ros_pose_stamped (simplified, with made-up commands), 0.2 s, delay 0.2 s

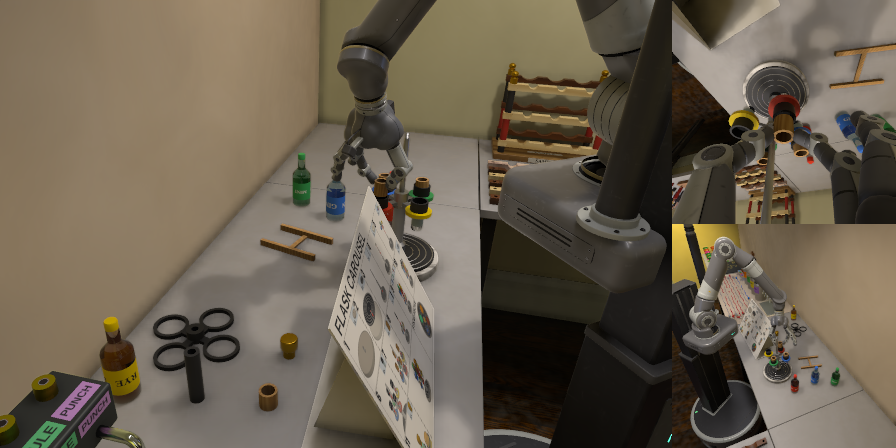R 416 245 228, 19 -29 -94, 87 49 3, 23, tips 0 -25 176, 30 95 176, 0 22 177, -30 95 176. Base. Camera -480 758 660, 80 -37 -47, -40 -91 3
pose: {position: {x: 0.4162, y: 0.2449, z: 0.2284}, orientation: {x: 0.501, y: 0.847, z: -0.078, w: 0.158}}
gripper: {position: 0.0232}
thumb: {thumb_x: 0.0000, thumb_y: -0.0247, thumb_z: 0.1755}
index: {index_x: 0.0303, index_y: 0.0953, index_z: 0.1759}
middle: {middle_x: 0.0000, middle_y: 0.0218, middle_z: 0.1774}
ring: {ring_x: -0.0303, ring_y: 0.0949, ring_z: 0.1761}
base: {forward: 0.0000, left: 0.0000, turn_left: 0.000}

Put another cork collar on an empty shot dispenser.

pose: {position: {x: 0.4180, y: 0.2459, z: 0.2273}, orientation: {x: 0.501, y: 0.847, z: -0.079, w: 0.158}}
gripper: {position: 0.0087}
thumb: {thumb_x: 0.0000, thumb_y: -0.0035, thumb_z: 0.1667}
index: {index_x: 0.0303, index_y: 0.0954, index_z: 0.1759}
middle: {middle_x: 0.0000, middle_y: -0.0087, middle_z: 0.1639}
ring: {ring_x: -0.0303, ring_y: 0.0946, ring_z: 0.1762}
base: {forward: 0.0001, left: 0.0000, turn_left: 0.000}
